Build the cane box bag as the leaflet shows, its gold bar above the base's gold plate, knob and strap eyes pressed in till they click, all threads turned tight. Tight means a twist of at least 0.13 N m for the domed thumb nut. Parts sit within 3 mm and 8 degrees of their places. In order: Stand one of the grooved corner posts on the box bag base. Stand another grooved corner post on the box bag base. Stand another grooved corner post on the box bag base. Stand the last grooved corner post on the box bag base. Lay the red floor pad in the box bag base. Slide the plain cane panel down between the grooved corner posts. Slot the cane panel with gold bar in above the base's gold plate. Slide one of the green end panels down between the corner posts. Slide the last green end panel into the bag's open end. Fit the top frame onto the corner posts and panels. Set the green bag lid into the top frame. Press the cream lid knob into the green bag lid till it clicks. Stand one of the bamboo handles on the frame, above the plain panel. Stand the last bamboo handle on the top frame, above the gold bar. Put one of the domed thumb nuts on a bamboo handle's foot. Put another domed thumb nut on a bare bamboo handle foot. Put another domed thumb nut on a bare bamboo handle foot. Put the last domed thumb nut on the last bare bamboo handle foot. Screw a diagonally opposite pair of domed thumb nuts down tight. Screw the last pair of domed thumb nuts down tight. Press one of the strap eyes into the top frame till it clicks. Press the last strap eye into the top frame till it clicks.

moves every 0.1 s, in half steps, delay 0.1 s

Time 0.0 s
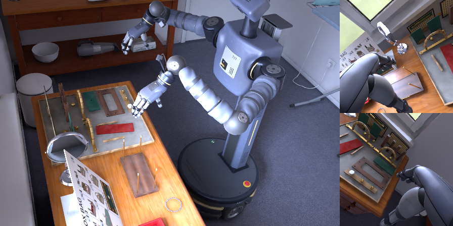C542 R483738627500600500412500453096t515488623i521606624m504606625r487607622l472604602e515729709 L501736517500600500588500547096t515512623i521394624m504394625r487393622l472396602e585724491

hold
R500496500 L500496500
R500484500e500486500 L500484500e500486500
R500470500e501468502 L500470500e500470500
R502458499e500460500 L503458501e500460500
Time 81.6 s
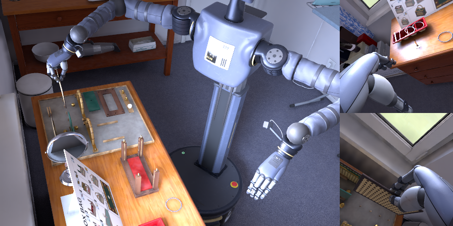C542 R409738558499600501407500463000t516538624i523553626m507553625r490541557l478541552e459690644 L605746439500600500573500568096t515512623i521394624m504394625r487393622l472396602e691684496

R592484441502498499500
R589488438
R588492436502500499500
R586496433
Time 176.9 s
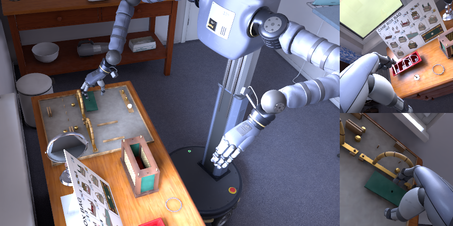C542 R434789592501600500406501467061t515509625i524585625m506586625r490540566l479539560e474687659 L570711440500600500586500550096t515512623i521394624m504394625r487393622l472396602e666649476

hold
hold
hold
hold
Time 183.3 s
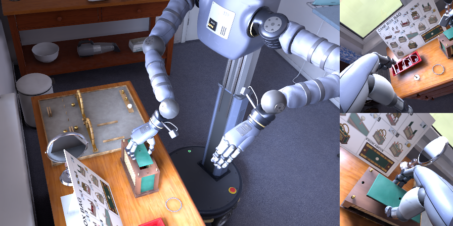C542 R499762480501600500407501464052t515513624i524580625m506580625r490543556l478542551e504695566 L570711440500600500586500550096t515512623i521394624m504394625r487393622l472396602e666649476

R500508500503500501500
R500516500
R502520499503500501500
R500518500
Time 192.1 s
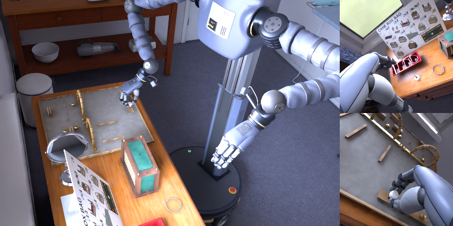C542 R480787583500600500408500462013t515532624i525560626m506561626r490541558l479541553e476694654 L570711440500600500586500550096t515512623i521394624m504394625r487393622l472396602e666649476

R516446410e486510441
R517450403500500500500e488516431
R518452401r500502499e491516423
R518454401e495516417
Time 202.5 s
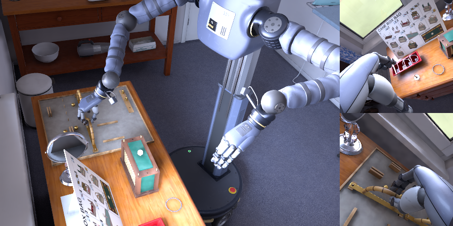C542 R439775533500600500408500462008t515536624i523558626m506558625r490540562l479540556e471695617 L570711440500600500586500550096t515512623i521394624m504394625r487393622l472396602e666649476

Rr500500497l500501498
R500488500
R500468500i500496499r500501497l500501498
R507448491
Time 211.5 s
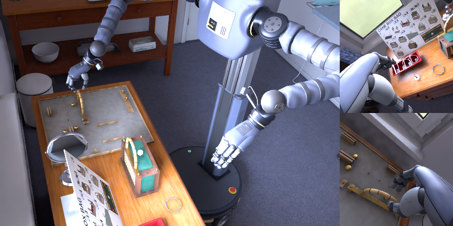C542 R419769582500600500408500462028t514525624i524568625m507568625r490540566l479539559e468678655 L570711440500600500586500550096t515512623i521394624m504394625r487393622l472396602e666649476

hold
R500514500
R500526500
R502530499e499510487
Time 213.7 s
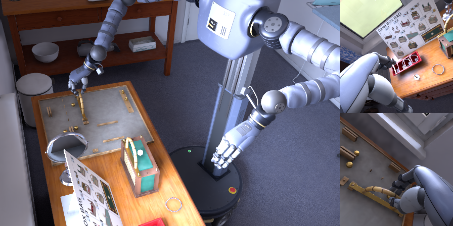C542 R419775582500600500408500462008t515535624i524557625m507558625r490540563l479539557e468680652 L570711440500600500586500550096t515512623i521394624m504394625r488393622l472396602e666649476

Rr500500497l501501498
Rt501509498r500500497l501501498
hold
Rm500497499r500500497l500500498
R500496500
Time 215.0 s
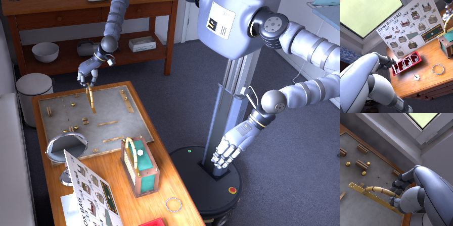C542 R436754571499600500408499462008t515535624i524557625m506558625r490542556l478541551e467674655 L570711440500600500586500550096t515512623i521394624m504394625r487393622l472396602e666649476

R571456437e487504460
R569458433
R570462431
R570464429
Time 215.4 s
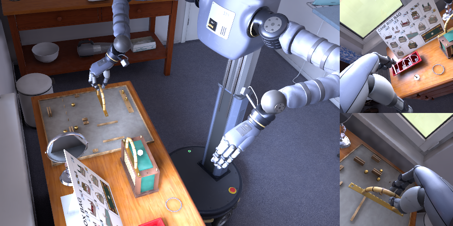C542 R452745557499600500408500462008t515535624i524557625m506558625r490543556l478542551e465676644 L570711440500600500586500550096t515512623i521394624m504394625r487393622l472396602e666649476

R569468427e490512421
R567472423e494510414
R567474422e500512409
R564476420e506514406
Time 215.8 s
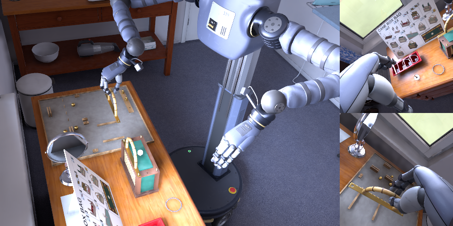C542 R466739540500600500408500462008t515535624i524557625m506558625r490543556l478542551e463679626 L570711440500600500586500550096t515512623i521394624m504394625r487393622l472396602e666649476

R563478419e513514403
R563480419e519510403
R562484417e526506402
R560488416e533508403
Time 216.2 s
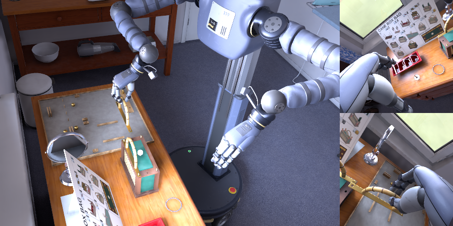C542 R480734522500600500408500462008t515535624i524557625m506558625r490543556l478542551e467681604 L570711440500600500586500550096t515512623i521394624m504394625r487393622l472396602e666649476

R559490414e538504405
R558494412t500509497e544502409
R556500413e552502413
R554506414e558504417
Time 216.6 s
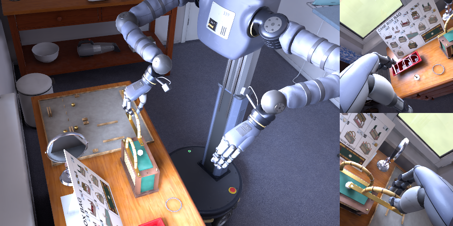C542 R493734503500600501408500462008t515535624i524557625m506558625r490543556l478542551e477682584 L570711440500600500586500550096t515512623i521394624m504394625r487393622l472396602e666649476

R550518418e562506426
R545528427e562508437
R531534450
R515532474
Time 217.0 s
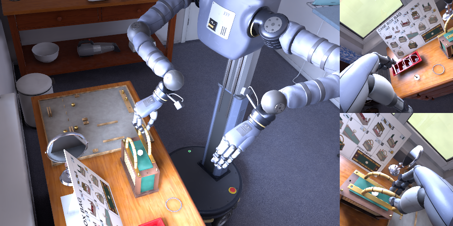C542 R502739487500600501408500462008t515535624i524557625m506558625r490543556l478542551e490684570 L570711439500600500586500550096t515512623i521394624m504394625r487393622l472396602e666649476

R503520492
hold
R498500501
hold
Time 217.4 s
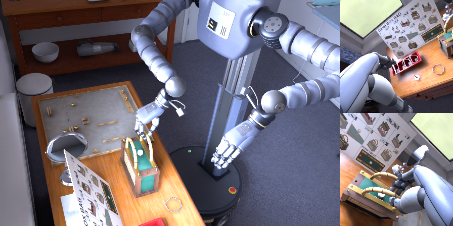C542 R502742486500600500408500462008t515535624i524557625m506558625r490543556l478542551e492685569 L570711440500600500586500550096t515512623i521394624m504394625r487393622l472396602e666649476

R503500501
R506502504
R512504508500502500500
R512504508500504500500
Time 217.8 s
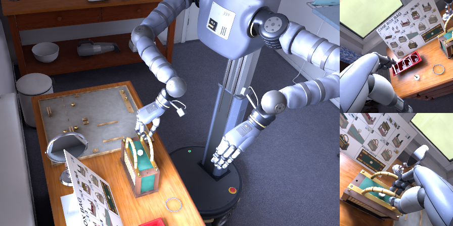C542 R504742487500600500407500462008t515535624i524557625m506558625r490543556l478542551e492686569 L570711440500600500586500550096t515512623i521394624m504394625r487393622l472396602e666649476

R509504505
hold
R503502501
R503504501
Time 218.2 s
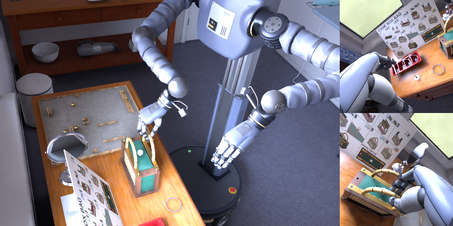C542 R505743487500600500407500464008t515535624i524557625m506558625r490543556l478542551e493686569 L570711440500600500586500550096t515512623i521394624m504394625r487393622l472396602e666649476

R501504502
R500506500
R500506500
R501508502
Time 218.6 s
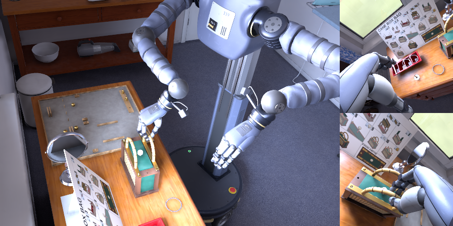C542 R505744487500600500407500463008t515535624i524557625m506558625r490543556l478542551e493687569 L570711440500600500586500550096t515512623i521394624m504394625r487393622l472396602e666649476

R500506500
R498504501
hold
hold
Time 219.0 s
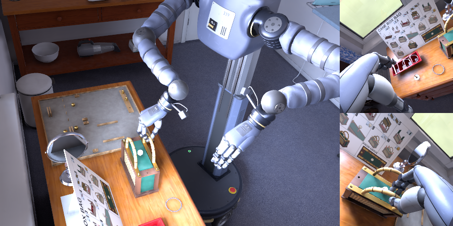C542 R505745487500600500407500463008t515535624i524557625m506558625r490543556l478542551e493688569 L570711440500600500586500550096t515512623i521394624m504394625r487393622l472396602e666649476

hold
R504506498
R506510498502502504500
R504508498
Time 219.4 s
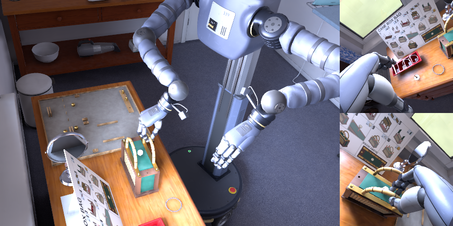C542 R506747487499600501407499464008t514535624i524557625m506558625r490543556l478542551e495688568 L570711440500600500586500550096t515512623i521394624m504394625r487393622l472396602e666649476

hold
hold
hold
Rt501506498i499497499
Rt500502500i500499500m500499500
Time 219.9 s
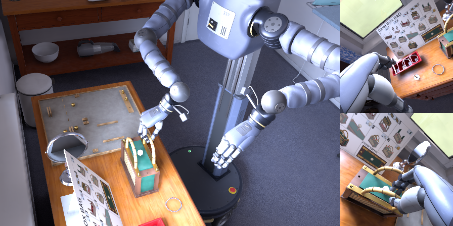C542 R506747487498600501407499464008t514534624i524557625m506558625r490543556l478542551e495688568 L570711440500600500586500550096t515512623i521394624m504394625r487393622l472396602e666649476

R500502500t500499500i500501500m500501500
Rt500498500i500502500m500503500
Rt500497500i500504500m500504500
Rt500496500i500505500m500505500
Rt501493500i500508500m500508500r500498504l500498504
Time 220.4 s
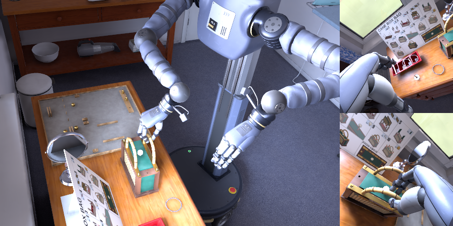C542 R506747487498600501407499464016t514531624i524561625m506562625r490543556l478542551e495688568 L570711440500600500586500550096t515512623i521394624m504394625r487393622l472396602e666649476

Ri500507500l500499503
Rr500498506l501498505
Rl501499503
R500496500r500500504l500500503
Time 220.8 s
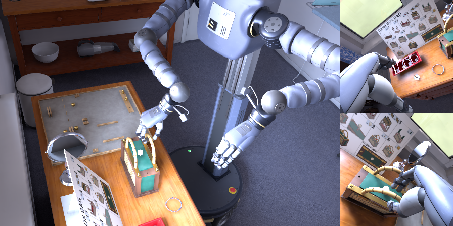C542 R506747487498600501407499464028t515525624i524568625m506568625r490541562l479539556e495688568 L570711440500600500586500550096t515512623i521394624m504394625r487393622l472396602e666649476

R500478500r500500502l500500503
R495460504r500500502l500500502e483478501
R479462522r500500502
R458474544l501500501
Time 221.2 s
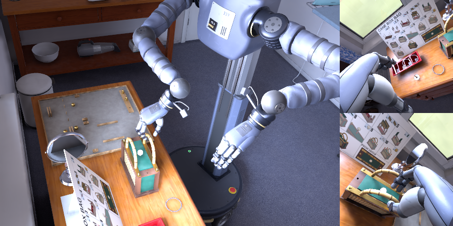C542 R504741489498600501407499464028t515525624i524568625m506568625r490541565l478540558e491685569 L570712440500600500586500550096t515512623i521394624m504394625r487393622l472396602e666649476

R437494562
R425512573e435502578
R423526579499498498500e438502585
R424530576e446502586
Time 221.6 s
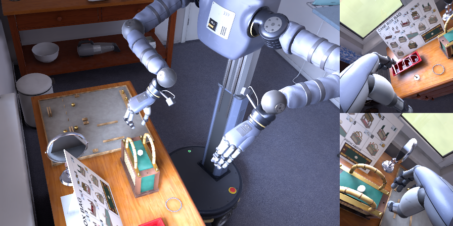C542 R489742503498600500407499464028t515525624i524568625m506568625r490541566l479540559e478686585 L570711440500600500586500550096t515512623i521394624m504394625r487393622l472396602e666649476

R426532575e454504587
R426534575e463504586
R426536575e469500585
R426538575e474498583
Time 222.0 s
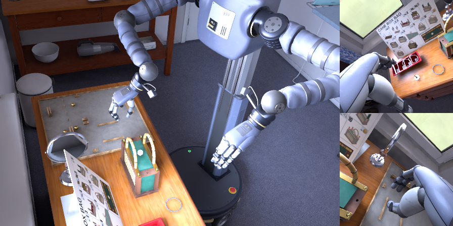C542 R473750520499600500407499463028t515525624i524568625m506568625r490541566l479540559e469686604 L570711440500600500586500550096t515512623i521394624m504394625r487393622l472396602e666649476

R426538575e479496583
R426538575e484496581
R427538573500498500500e489494576
R427540573e494496572
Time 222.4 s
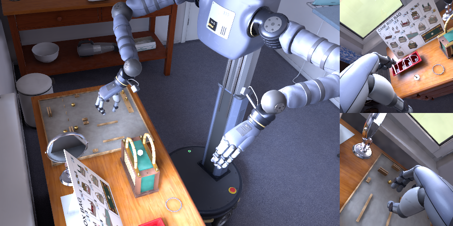C542 R457758536499600501407499463028t515525624i524568625m506568625r490541566l479540559e466685622 L570711440500600500586500550096t515512623i521394624m504394625r487393622l472396602e666649476

R427540575499500498500e496494567
R427540575e498492562
R427542573e501494554
R428544572e504496546
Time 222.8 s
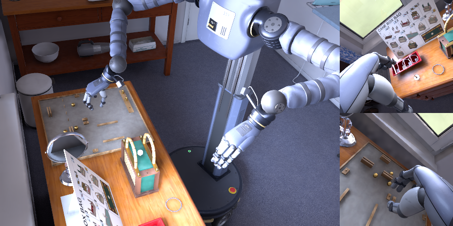C542 R441767553500600500407500463028t515525624i524568625m506568625r490541566l479540559e466684635 L570711440500600500586500550096t515512623i521394624m504394625r487393622l472396602e666649476

R429542574e505496541
R428542572e506498534
R428546572500498500500e507502525
R428546572e505506517
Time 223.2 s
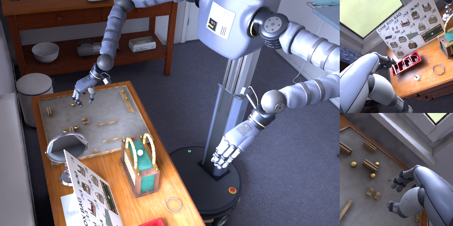C542 R425777568500600500408500462028t515525624i524568625m506568625r490541566l479540559e467684642 L570711440500600500586500550096t515512623i521394624m504394625r488393622l472396602e666649476

R430548571e506510508
R435548567e506514498
R447546553
R462540538
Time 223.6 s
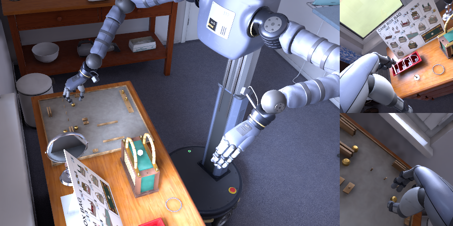C542 R411788583500600500408500462028t515525624i524568625m506568625r490541566l479540559e468686642 L570711440500600500586500550096t515512623i521394624m504394625r487393622l472396602e666649476

R480522519
hold
hold
hold
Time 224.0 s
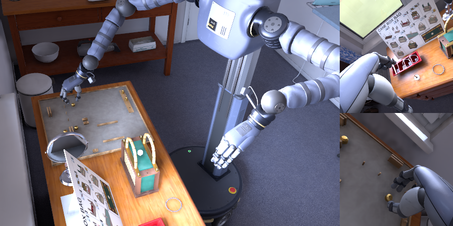C542 R409790585500600500408500462028t515525624i524568625m506568625r490541566l479540559e468688640 L570711440500600500586500550096t515512623i521394624m504394625r487393622l472396602e666649476

R501514502
R502526504
R503528501
R500522500
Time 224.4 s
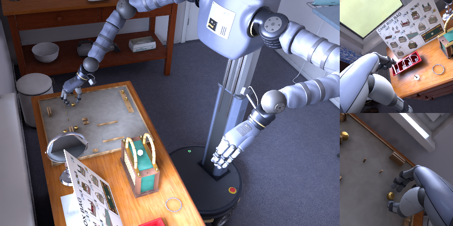C542 R409795585500600500408500462028t515525624i524568625m506568625r490541566l479540559e470691638 L570711440500600500586500550096t515512623i521394624m504394625r488393622l472396602e666649476

R500512500
hold
hold
hold
Rt500504500i500496500m500496500
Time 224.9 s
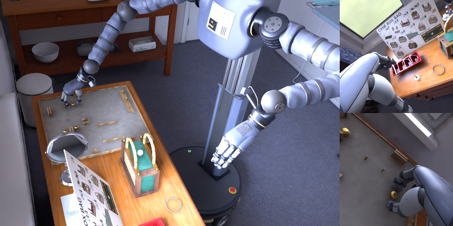C542 R409796585500600500408500462028t515525624i524568625m506568625r490541566l479540559e470692637 L570711440500600500586500550096t515512623i521394624m504394625r487393622l472396602e666649476

Rt500505500i500495500m500495500
Rt500505500i500495500m500495500
Rt500505500i500495500m500495500
Rt500504500i500495500m500495500
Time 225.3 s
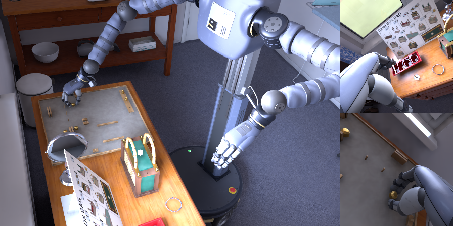C542 R409796585500600500408500462017t515530625i524562625m506562625r490541566l479540559e470692637 L570711440500600500586500550096t515512623i521394624m504394625r487393622l472396602e666649476

Rt500505500i500495500m500495500
Rt500505500i500495500m500495500
R500502500t500501500i500498500m500499500
Rt501506498i499498499m500498499
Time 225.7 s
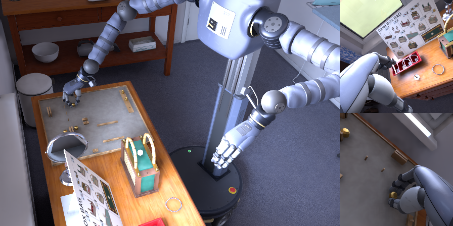C542 R409796585500600500408500462011t515532625i524558626m506558626r490541566l479540559e470692637 L570711440500600500586500550096t515512623i521394624m504394625r487393622l472396602e666649476

Rt501510496i499497498m500496497r500500497l500500498
Rt501511496i499496498
Rt501511497i499495498m500495498r500500497l501500497
Rr500500497
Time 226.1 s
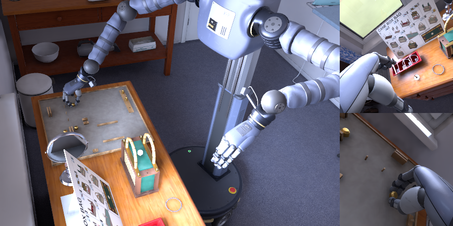C542 R409796585500600500408500462009t515534624i524558625m506558625r490541563l479540557e470692637 L570711440500600500586500550096t515512623i521394624m504394625r487393622l472396602e666649476

Rl501500498
Rr500500497l500500498
R500498500
R500480500r500501497l500500498
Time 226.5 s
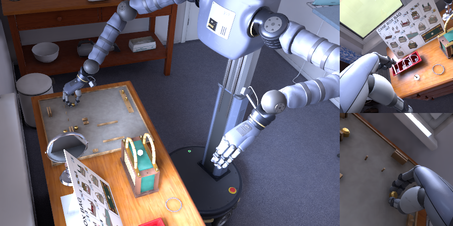C542 R409796585500600500408500462009t515534624i524558625m506558625r490540560l479540554e470692637 L570711440500600500586500550096t515512623i521394624m504394625r487393622l472396602e666649476

R498458501
R498444501t500509497r500501498l500501498
R500442500e487456530
R502462499r499501498
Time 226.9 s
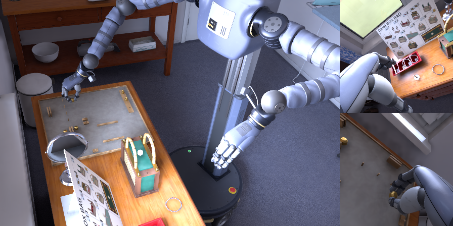C542 R409786585500600500408500462009t515534624i524558625m506558625r490542557l479540552e468685644 L570711440500600500586500550096t515512623i521394624m504394625r487393622l472396602e666649476

R500486500
Rr500501499l500501499
hold
B500500501
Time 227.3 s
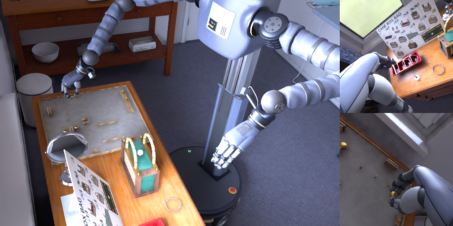C542 R409784585500600500408500462009t515534624i524558625m506558625r490543556l478541551e467683644 L570711440500600500586500550096t515512623i521394624m504394625r487393622l472396602e666649476

B500500511
B500500527
R503500497 L504500498 B500500540
B500500541
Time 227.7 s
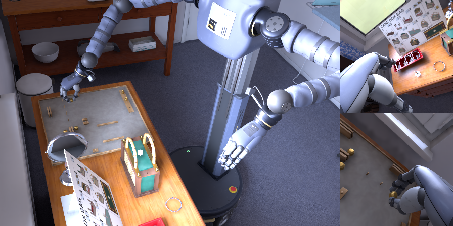C542 R410784573500600500410500455009t515534624i524558625m506558625r490543556l478542551e464684636 L581711439500600500583500556096t515512623i521394624m504394625r488393622l472396602e674649482

B500500529
hold
R496500506 L495498504
hold
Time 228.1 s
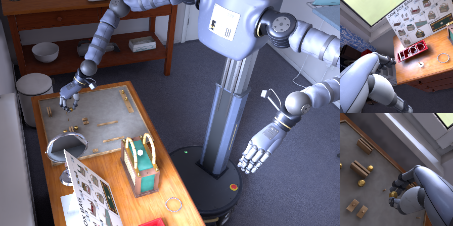C542 R412784563500600500413500451009t515534624i524558625m506558625r490543556l478542551e462684629 L590711438500600500580500560096t515512623i521394624m504394625r487393622l472396602e680649486

hold
hold
hold
hold
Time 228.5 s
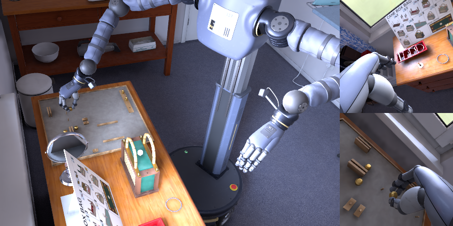C542 R411784564500600500413500451009t515534624i524558625m506558625r490543556l478542551e462683629 L589711438500600500580500560096t515512623i521394624m504394625r487393622l472396602e680649486

hold
hold
R500480500
R505454496
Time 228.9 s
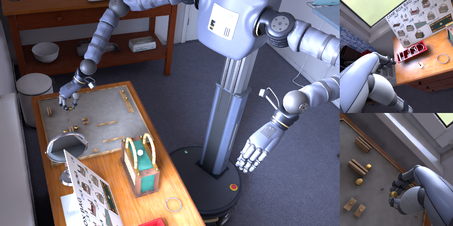C542 R411782564500600500413500451009t515534624i524558625m506558625r490543556l478542551e462682630 L588711439500600500580500560096t515512623i521394624m504394625r487393622l472396602e680649486

R509426490500498500500i499495499m500494497
R516410482500494500500
R524404470500492500500
R533410460500492500500e489454511
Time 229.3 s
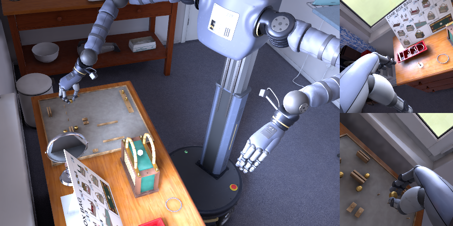C542 R415764560499600500415499448009t515534624i524558626m506558625r490543556l478542551e460673637 L589711438500600500580500560096t515512623i521394624m504394625r487393622l472396602e680649486

R542418450500492500500e490462498
R548426440501490497500
R552434434501490497500
R557442430500490500500
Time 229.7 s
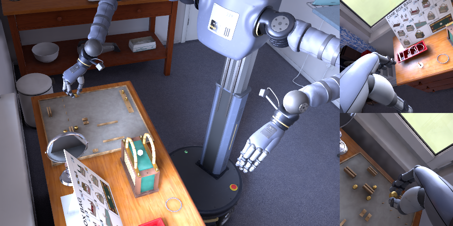C542 R425748547500600500418500442009t515534624i524558626m506558625r490543556l478542551e458667635 L589711438500600500580500560096t515512623i521394624m504394625r487393622l472396602e680649486

R560450427500488500500
R562458426500488500500
R565464422500488500500e494492440
R566468420499488498500
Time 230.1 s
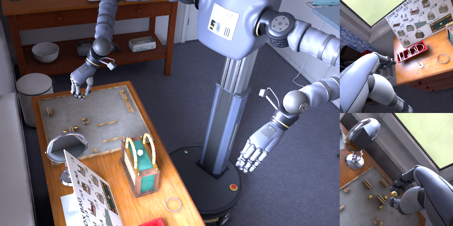C542 R438738531499600500424500435009t515534624i524558626m506558625r490543556l478542551e457666624 L589711439500600500580500560096t515512623i521394624m504394625r487393622l472396602e680649486

R565472418499488498500
R568480419500486500500
R568482419500486500500e507500425
R568486419500488500500e512498421
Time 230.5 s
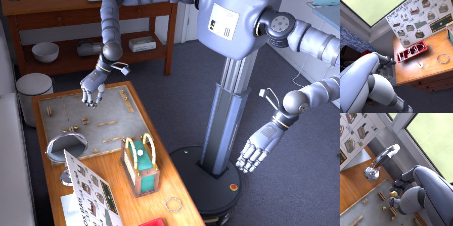C542 R453733513500600500431500428009t515534624i524558626m506558625r490543556l478542551e457666609 L589711438500600500580500560096t515512623i521394624m504394625r487393622l472396602e680649486

R568490419500488500500e517502419
R569494418500488500500e523504416
R569500418500488500500e528508418
R569504416498488501500e534510418
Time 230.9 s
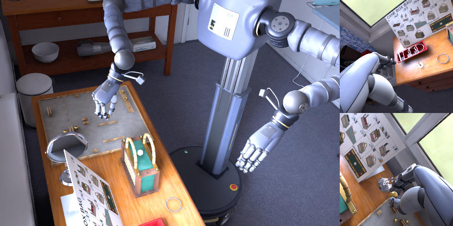C542 R468732495500600501438501422009t515534624i524558626m506558625r490543556l478542551e462667591 L589711438500600500580500560096t515512623i521394624m504394625r487393622l472396602e680649486

R568510419498488501500e540510420
R567518422500490500500
R567526422500490500500
R565534422497490499500
